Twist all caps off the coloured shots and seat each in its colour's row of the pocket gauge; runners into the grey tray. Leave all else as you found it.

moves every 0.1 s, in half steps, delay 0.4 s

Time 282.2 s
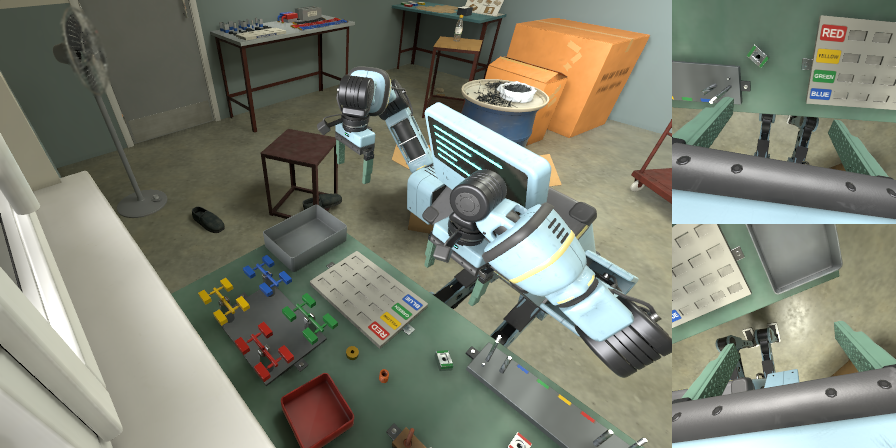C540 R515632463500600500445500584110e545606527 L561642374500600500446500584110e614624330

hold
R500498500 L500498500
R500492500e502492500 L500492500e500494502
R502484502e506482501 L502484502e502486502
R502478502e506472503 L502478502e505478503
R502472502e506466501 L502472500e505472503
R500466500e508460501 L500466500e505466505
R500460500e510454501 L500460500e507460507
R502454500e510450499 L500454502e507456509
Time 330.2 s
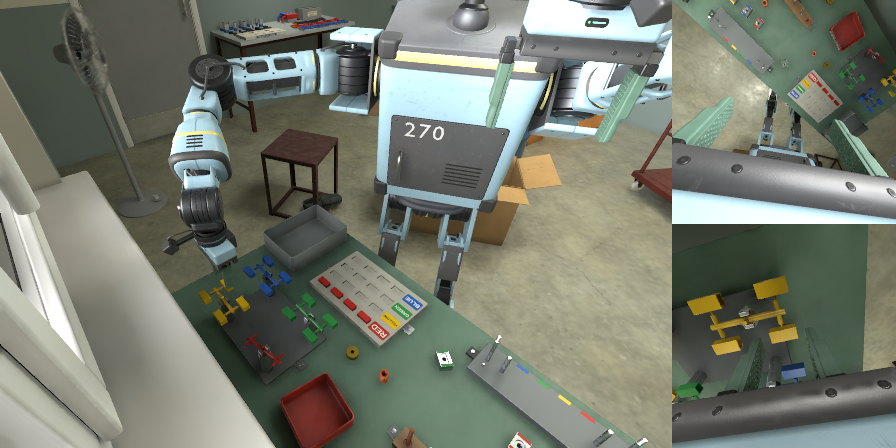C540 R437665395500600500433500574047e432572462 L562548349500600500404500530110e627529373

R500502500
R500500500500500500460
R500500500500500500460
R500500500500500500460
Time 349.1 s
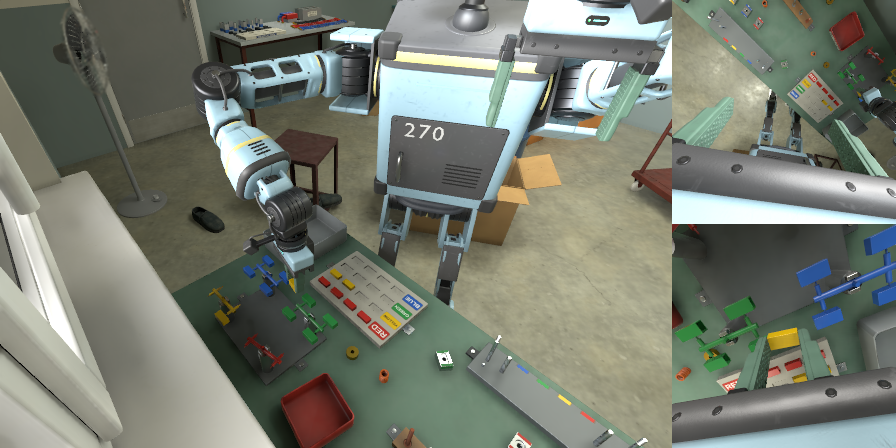C540 R483663390500600500446500584033e439571443 L562548349500600500404500530110e627529373

R596546523500490498500e553542444
R575552518
R550552511
R525544507
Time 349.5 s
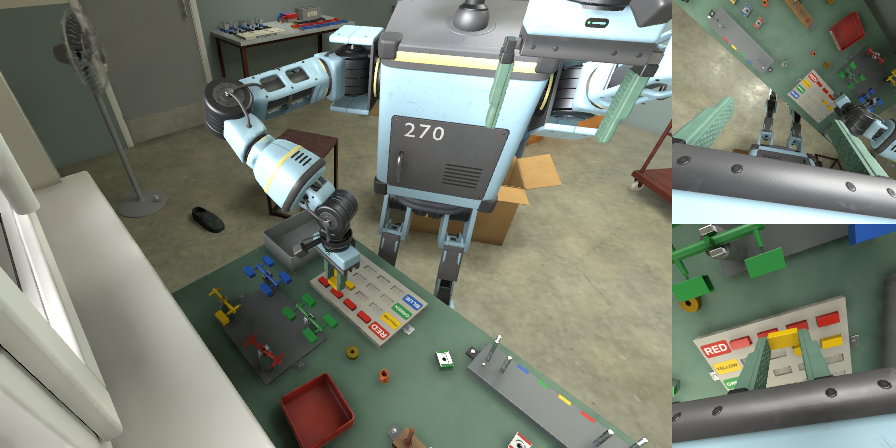C540 R506669396500600501436499577033e446575432 L562548349500600500404500530110e627529373

R508530503
R500516500
hold
hold
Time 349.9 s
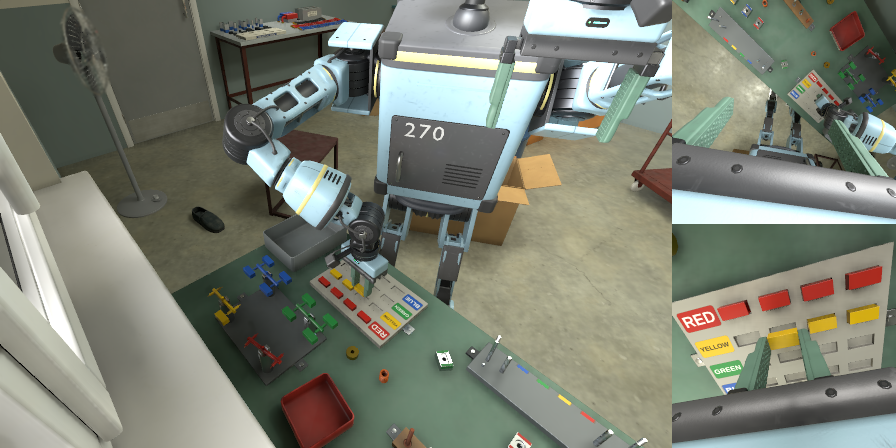C540 R521680400500600501434500575033e457585422 L562548349500600500404500530110e627529373

hold
R500502500
R500504500500498502500
R498506500
R498508500500500500500
R498510500
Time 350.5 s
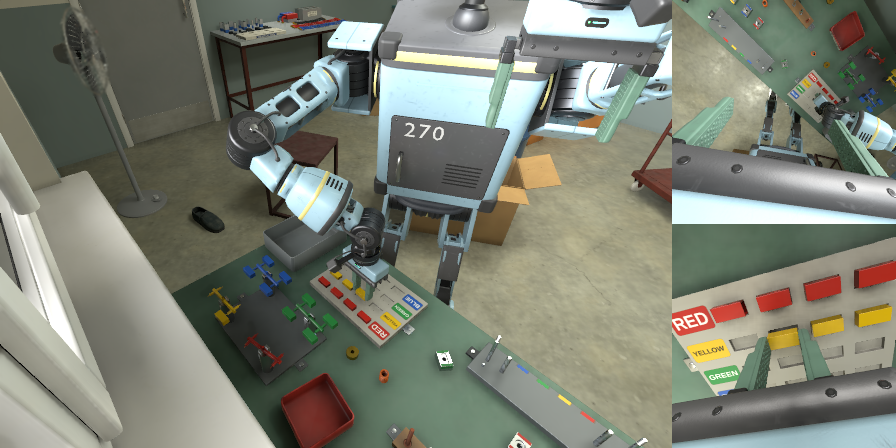C540 R521683400501600501434500575033e458588422 L562548349500600500404500530110e627529373

R500508500
hold
hold
R500502500500500500510
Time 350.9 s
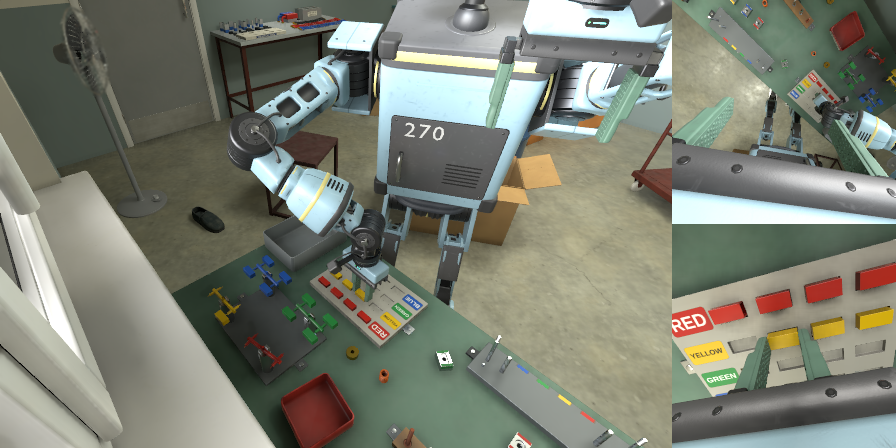C540 R521684400500600501433500574033e458589422 L562548349500600500404500530110e627529373

R500502500500500500505
hold
hold
R500498500
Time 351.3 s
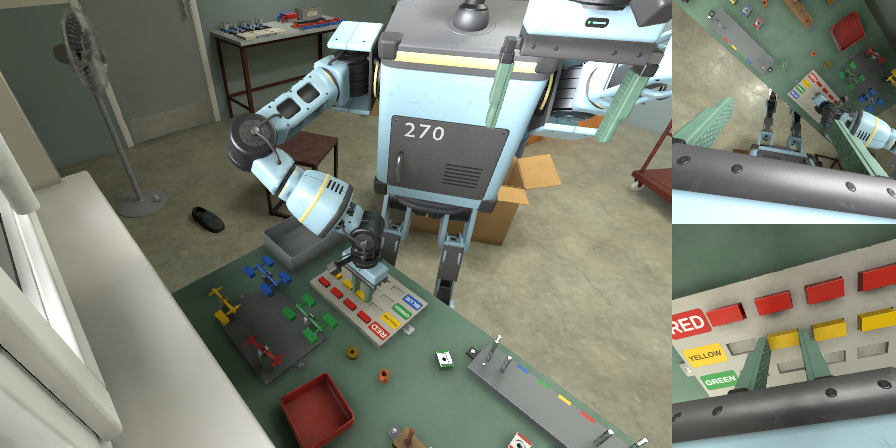C540 R521685400500600501433500575033e458590422 L562548349500600500404500530110e627529373

R496484499
R487466496e486470504
R464448487e472452516
R436440478500500500509e456446532
R420440473e451448543
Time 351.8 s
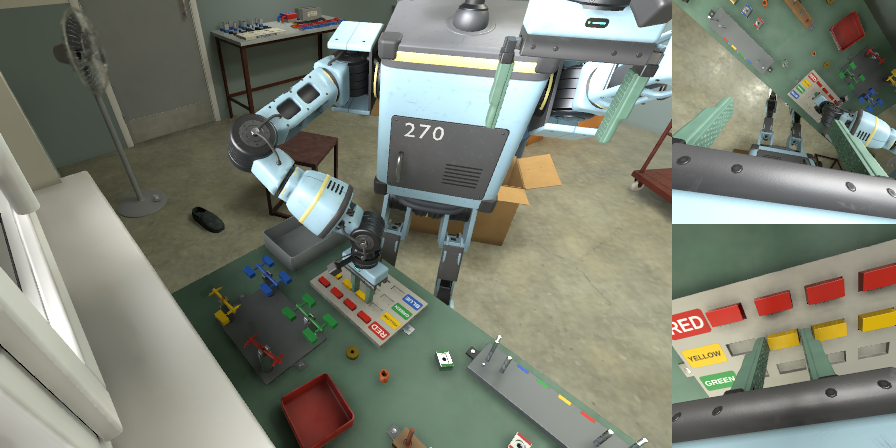C540 R521685400500600501433500575038e458590422 L562548349500600500404500530110e627529373

R413446470e454454547
R411448466e460458548
R409458468500498500500e464468547
R405472467e471480542
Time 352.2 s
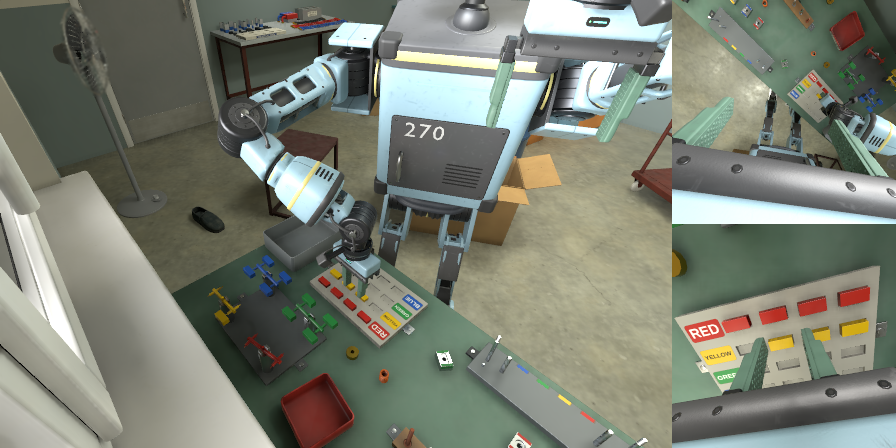C540 R513675397500600500433500575047e452581425 L562548349500600500404500530110e627529373

R399488467e477490536
R398494464
R398500466
R398498464
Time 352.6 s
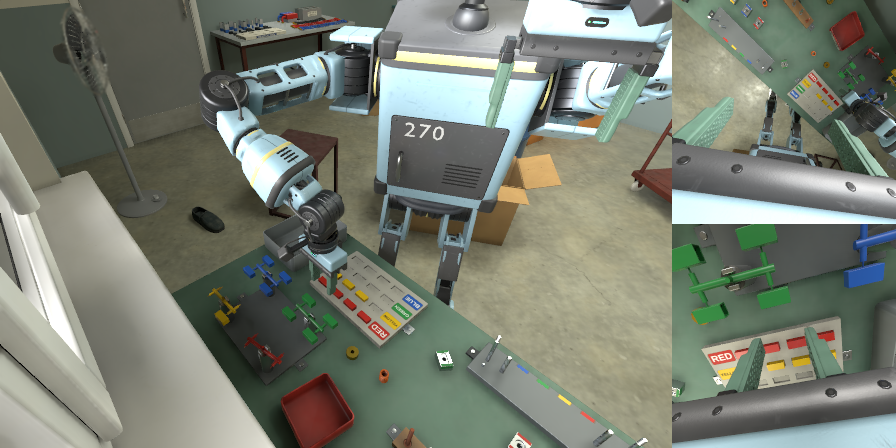C540 R494664390500600500433500574047e443572436 L562548349500600500404500530110e627529373

R398500466
R398500466e502506498
R403502467e505506491
R415502471500498500500
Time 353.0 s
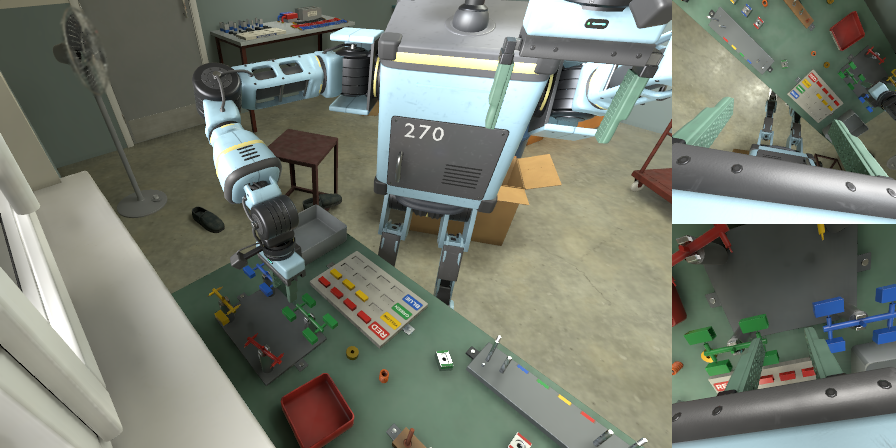C540 R472662382501600500433500574047e439571443 L562548349500600500404500529110e627529373

R433508479
R459510483
R481514493
hold
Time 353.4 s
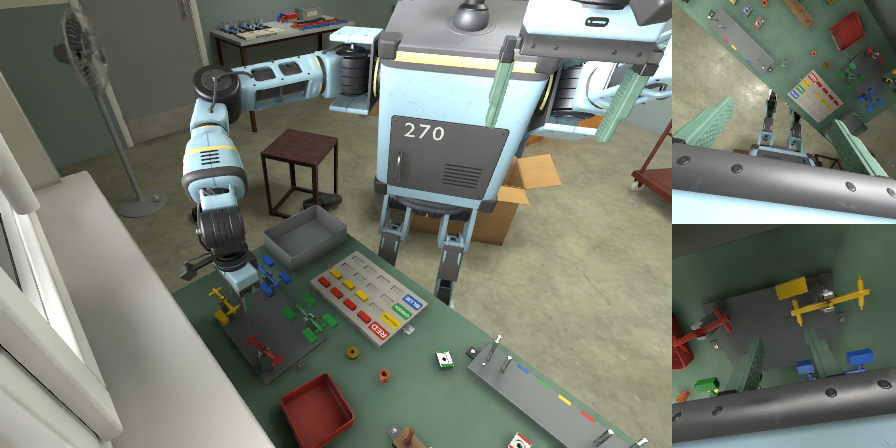C540 R450662375500600500433500574047e439573443 L562548349500600500404500530110e627529373

hold
hold
R500502500
R500504500
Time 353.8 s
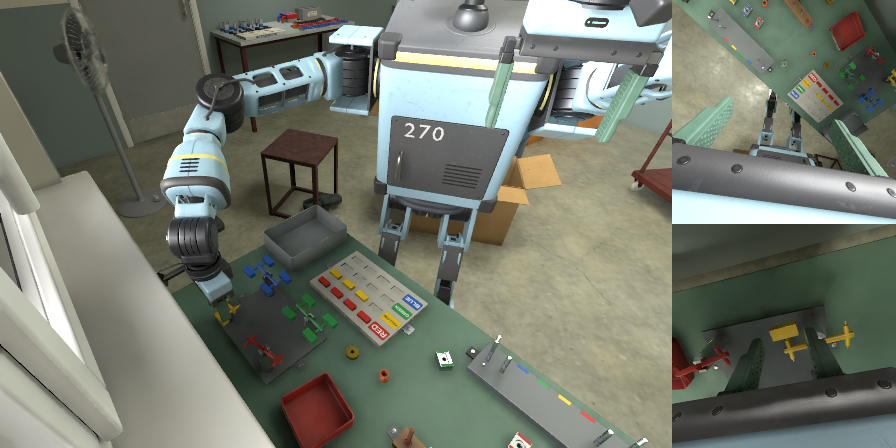C540 R440665371501600501432500573047e441576440 L562548349500600500404500530110e627529373

R502512500500494500500
R504522499500490500500
R504524499500492500500
R502518500500494500500
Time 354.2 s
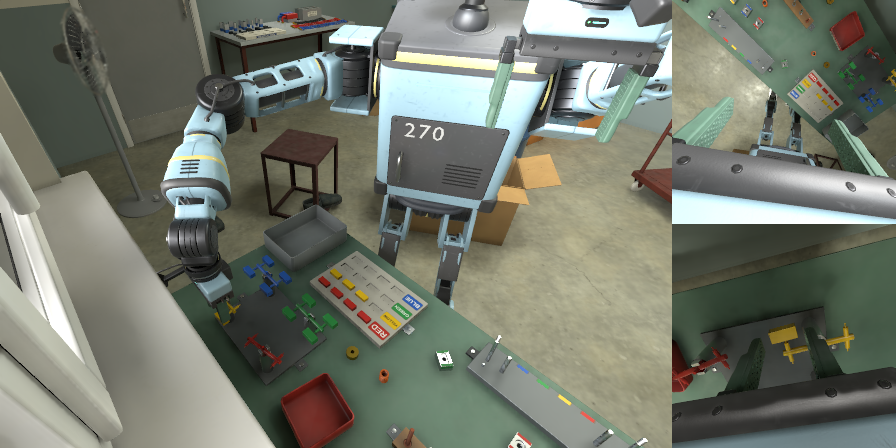C540 R440665371501600501432500573047e441576440 L562548349500600500404500530110e627529373

R500508500
hold
hold
R500500500500500500460
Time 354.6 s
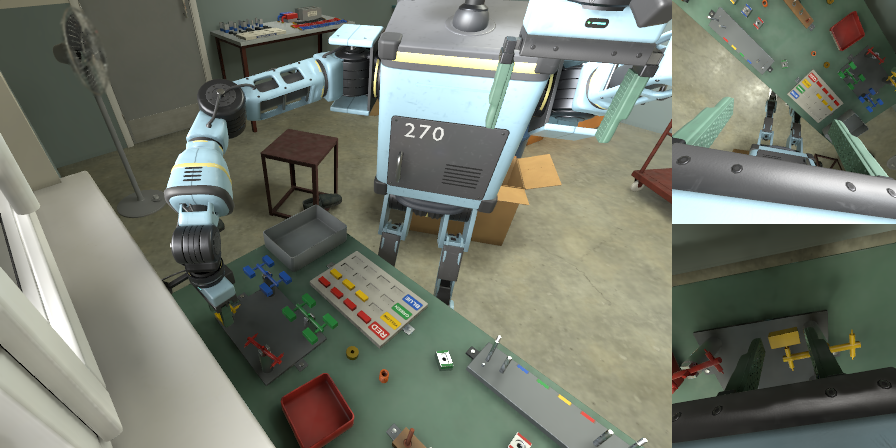C540 R440669371501600501428500570047e441579440 L562548349500600500404500530110e627529373

R500500500500500500460
R500500500500500500460
R500500500500500500490
R500500500500488500490
R500500500500466500490
